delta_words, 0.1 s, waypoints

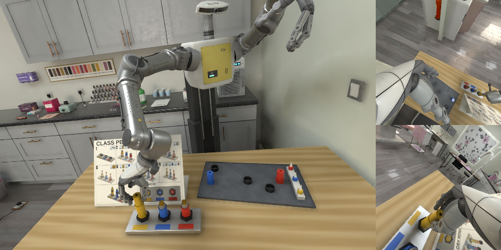R -241 479 502, 0 100 0, -100 0 -4, 29, tips 15 27 134, 26 73 136, 6 72 135, -11 46 61. L 251 7 602, -67 73 13, -52 -59 62, 104, tips 9 10 133, 25 -112 135, 6 -113 135, -11 -113 131. Base. Camera 593, -5 40 91, 99 12 0

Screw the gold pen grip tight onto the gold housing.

R right 1 up 1 away 1 ccw 38 open 1t500501500i500501500m500501500r500497508 L away 1 cw 1 B500500500
